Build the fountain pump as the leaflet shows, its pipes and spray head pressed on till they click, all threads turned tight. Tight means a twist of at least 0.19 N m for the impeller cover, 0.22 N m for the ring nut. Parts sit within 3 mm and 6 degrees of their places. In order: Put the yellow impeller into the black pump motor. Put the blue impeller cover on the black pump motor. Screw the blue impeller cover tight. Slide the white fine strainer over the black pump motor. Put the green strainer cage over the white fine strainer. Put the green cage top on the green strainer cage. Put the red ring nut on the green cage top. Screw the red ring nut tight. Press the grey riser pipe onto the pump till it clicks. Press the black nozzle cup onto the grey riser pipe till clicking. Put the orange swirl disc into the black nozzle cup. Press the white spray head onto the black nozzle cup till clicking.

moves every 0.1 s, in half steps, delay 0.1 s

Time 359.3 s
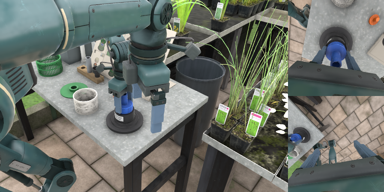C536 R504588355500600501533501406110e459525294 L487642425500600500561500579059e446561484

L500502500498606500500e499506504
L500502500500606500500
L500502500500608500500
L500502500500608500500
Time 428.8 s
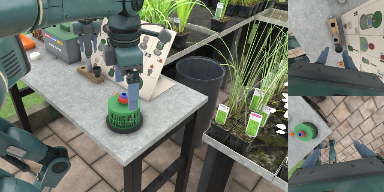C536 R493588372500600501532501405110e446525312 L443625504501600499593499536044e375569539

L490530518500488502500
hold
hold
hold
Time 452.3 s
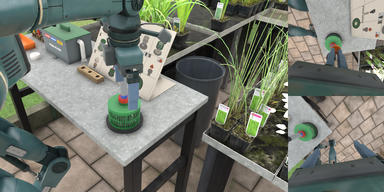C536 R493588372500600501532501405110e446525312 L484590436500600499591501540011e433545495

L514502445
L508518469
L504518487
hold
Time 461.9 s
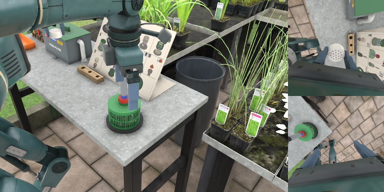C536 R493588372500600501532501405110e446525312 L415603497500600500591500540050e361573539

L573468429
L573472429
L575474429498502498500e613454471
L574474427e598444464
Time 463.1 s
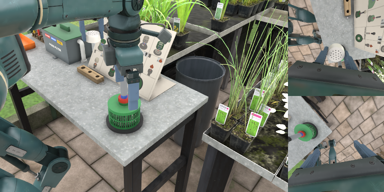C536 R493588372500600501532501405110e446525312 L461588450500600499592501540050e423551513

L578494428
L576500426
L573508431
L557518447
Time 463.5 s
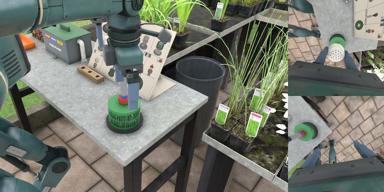C536 R493588372500600501532501405110e446525312 L478586434500600499592501540050e435549494

L540526466
L520520485
hold
hold
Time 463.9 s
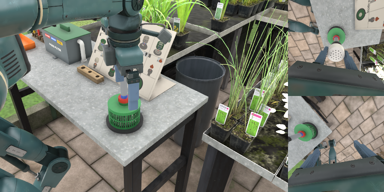C536 R493588372500600501532501405110e446525312 L487591425500600499592500540050e440551484

hold
L500506500
L502514500
L502520502
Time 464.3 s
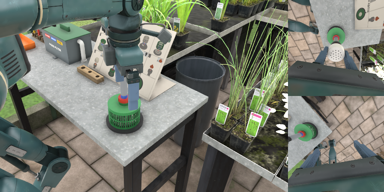C536 R493588372500600501532501405110e446525312 L487592425500600499592500540050e440552484

L500524502
L498524500
L500524500
L500524500
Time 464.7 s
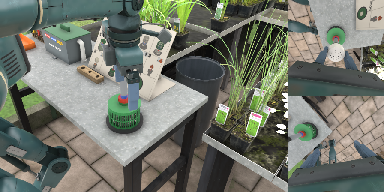C536 R493588372500600501532501405110e446525312 L487596425500600499592500540050e441554485

L500530500
L500538500500500502500
L500542502
L502538502
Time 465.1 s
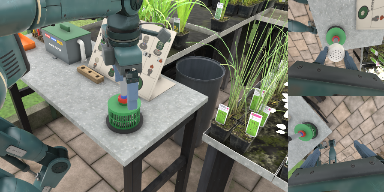C536 R492588372500600501532501405110e446525312 L487598425501600498591500540050e441555486

hold
hold
hold
L500520500
L500506500
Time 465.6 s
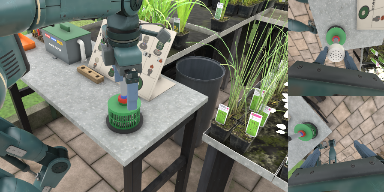C536 R492588372500600501532501405110e446525312 L487599425501600498591500541050e441556486

L500500500
L500496500
L500494500
hold
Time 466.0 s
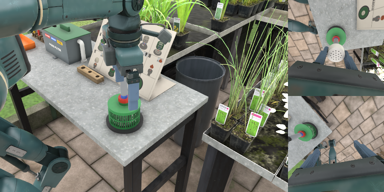C536 R493588372500600501532501405110e446525312 L487599425500600498591501541049e441555485

hold
L500494500500500500512
hold
hold
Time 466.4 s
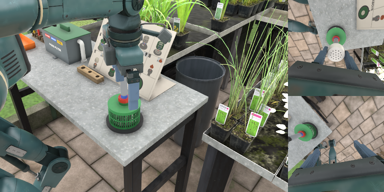C536 R493588372500600501532501405110e446525312 L487598425500600498591500540057e441555485

hold
L500492502
L498470500
L495454505
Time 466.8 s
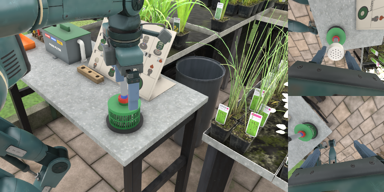C536 R493588372500600501532501405110e446525312 L487596426500600498592501540061e441555485

L486454512
L470462529
L452466545
L438472558500500500540e459478569
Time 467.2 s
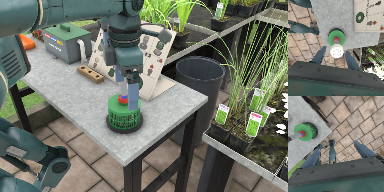C536 R493588372500600501532501405110e446525312 L482587430500600498592500540061e438550488

L433480564502500500540e446466573
L431490565500500502540e442476573
L430498563500500502539e444494573
L441508555
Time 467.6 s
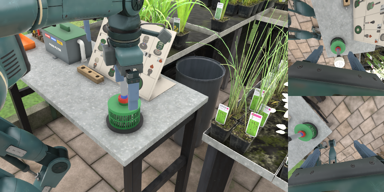C536 R493588372500600501532501405110e446525312 L468583444501600499592500540085e428545504

L457514539
L475516522
hold
hold
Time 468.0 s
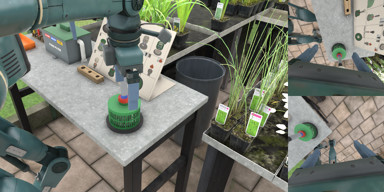C536 R493588372500600501532501405110e446525312 L459585451501600499592500540110e420547514

hold
hold
hold
hold
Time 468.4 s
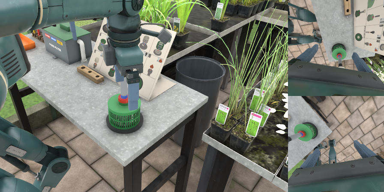C536 R493588372500600501532501405110e446525312 L460585451500600499592500540110e420547514

hold
hold
hold
hold
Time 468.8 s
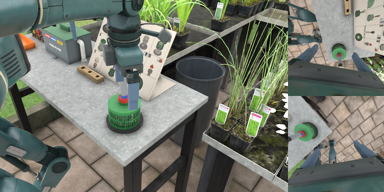C536 R493588372500600501532501405110e446525312 L460585451500600499592500540110e420547514

done
